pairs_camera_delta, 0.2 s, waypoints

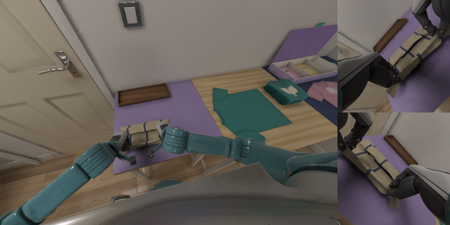R -28 121 549, 0 59 81, -33 -76 56, 0, tips 15 38 125, 22 48 125, 7 48 126. L -192 156 524, 0 59 81, 13 80 -58, 0, tips 15 -39 124, 21 -50 126, 2 -46 125. Base. Camera 569, 0 -58 -82

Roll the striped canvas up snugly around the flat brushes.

R: position x=-6 y=-32 z=+3 rotation rx=-2.0 ry=+0.4 rz=-0.3 thumb thumb_x=+3 thumb_y=+32 thumb_z=-15 index index_x=-4 index_y=-20 index_z=-10 middle middle_x=-2 middle_y=-10 middle_z=-6 | L: position x=-7 y=-34 z=+3 rotation rx=-2.5 ry=+0.4 rz=-0.3 thumb thumb_x=+3 thumb_y=-28 thumb_z=-13 index index_x=-3 index_y=+20 index_z=-10 middle middle_x=+3 middle_y=+8 middle_z=-5 | base forward=+0 left=+0 turn_left=+0.0
